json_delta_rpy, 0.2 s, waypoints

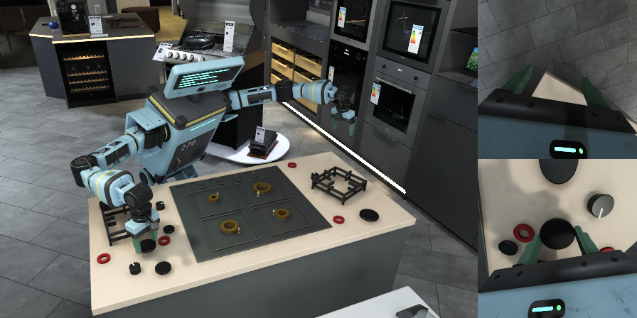R 437 -574 911, 0 0 -100, 7 -100 0, 64. L 620 574 997, 4 20 -98, 98 -19 1, 95. Base. Camera 1318 -1127 1812, -55 67 -49, 77 64 0

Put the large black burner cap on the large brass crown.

{"right": {"position": {"x": 22.5, "y": 39.7, "z": 15.6}, "grip": 0.48}, "left": {"position": {"x": 0.2, "y": 0.4, "z": -0.4}}}
